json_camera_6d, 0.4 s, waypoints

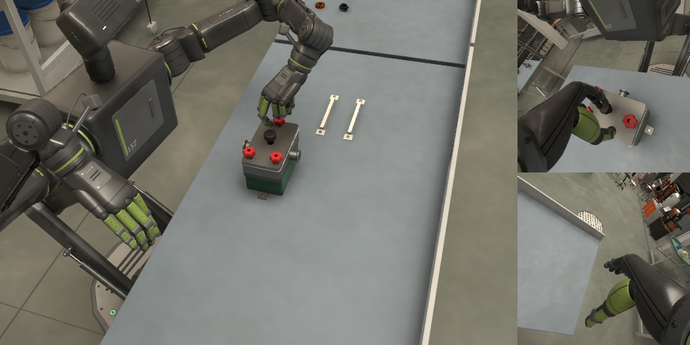R -227 84 967, 7 69 72, 88 30 -37, 96, tips 15 -12 123, 21 106 124, 4 106 125, -13 107 122, -28 104 102. L 49 -143 1412, 7 69 72, 83 -44 34, 45, tips 15 -17 124, 24 -77 125, 6 -77 125, -10 -40 66, -21 -40 60. Base. Camera 1092, -7 -69 -72
{"right": {"position": [-0.227, 0.084, 0.967], "rotation": [0.478, -0.653, 0.588, 0.876, 0.305, -0.374], "gripper": 0.096, "thumb": [0.015, -0.012, 0.123], "index": [0.021, 0.106, 0.124], "middle": [0.004, 0.106, 0.125], "ring": [-0.013, 0.107, 0.122], "little": [-0.028, 0.104, 0.102]}, "left": {"position": [0.049, -0.143, 1.412], "rotation": [-0.555, -0.572, 0.604, 0.829, -0.441, 0.345], "gripper": 0.045, "thumb": [0.015, -0.017, 0.124], "index": [0.024, -0.077, 0.125], "middle": [0.006, -0.077, 0.125], "ring": [-0.010, -0.040, 0.066], "little": [-0.021, -0.040, 0.060]}, "base": [0.000, 0.000, 0.000]}

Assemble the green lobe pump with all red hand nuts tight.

{"right": {"position": [-0.228, 0.084, 0.967], "rotation": [0.479, -0.652, 0.588, 0.875, 0.305, -0.375], "gripper": 0.096, "thumb": [0.015, -0.012, 0.123], "index": [0.021, 0.106, 0.124], "middle": [0.004, 0.106, 0.125], "ring": [-0.013, 0.107, 0.122], "little": [-0.028, 0.104, 0.102]}, "left": {"position": [0.047, -0.158, 1.441], "rotation": [-0.753, -0.437, 0.491, 0.655, -0.574, 0.492], "gripper": 0.045, "thumb": [0.015, -0.017, 0.124], "index": [0.024, -0.077, 0.125], "middle": [0.006, -0.077, 0.125], "ring": [-0.010, -0.040, 0.066], "little": [-0.021, -0.040, 0.059]}, "base": [0.000, 0.000, 0.000]}
